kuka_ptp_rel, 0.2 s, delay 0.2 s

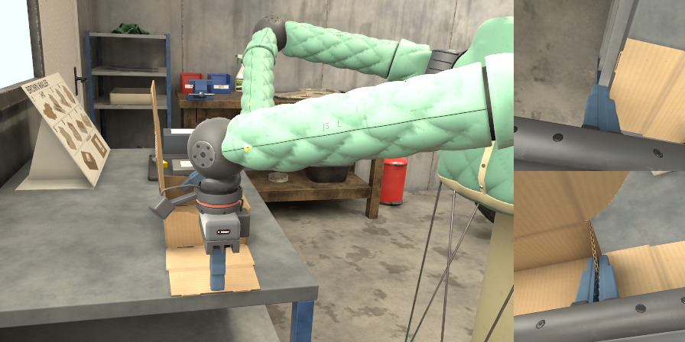R joints 105 37 -125 113 29 -64 108, 860 -155 913, 81 -8 -58, -10 -100 -1, 3. L joints 100 41 -113 88 98 -74 38, 880 258 892, 0 0 -100, -11 -99 0, 0. Torso joints 627. Base. Camera 1026 853 1248, -31 -91 -28, -95 31 4

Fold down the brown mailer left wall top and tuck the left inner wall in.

R: GRIP(4.1)
L: PTP_REL {A1 -0.82, A2 -0.18, A3 0.04, A4 -0.31, A5 -0.49, A6 0.53, A7 -0.47}
L: GRIP(0.3)
